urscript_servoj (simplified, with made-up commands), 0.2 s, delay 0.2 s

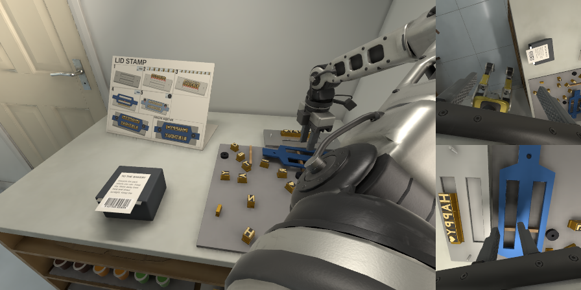R joints 31 125 -73 92 -59 57 -79, 155 -653 926, -2 -5 -100, -68 73 -2, 33. L joints 150 -12 -130 44 -16 106 -135, 402 -41 1276, 0 0 -100, 0 -100 0, 110. Torso joints 388. Base. Head -55 35. Camera 91 -71 1278, 47 -67 -58, -82 -58 0
right: servoj([0.5471, 2.1895, -1.2752, 1.6105, -1.0373, 0.9964, -1.3851])
right: rq_move(178)
left: servoj([2.6180, -0.2132, -2.2714, 0.7722, -0.2787, 1.8588, -2.3635])
left: rq_move(0)
set_torso([0.388])
set_base([0.000, 0.000, 0.0000])
set_head([-0.9533, 0.6149])

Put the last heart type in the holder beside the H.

right: servoj([0.5246, 2.3749, -1.2628, 2.0882, -1.2122, 0.8460, -1.2474])
left: servoj([2.6189, -0.2131, -2.2710, 0.7729, -0.2785, 1.8578, -2.3631])
set_base([0.000, 0.000, 0.0002])
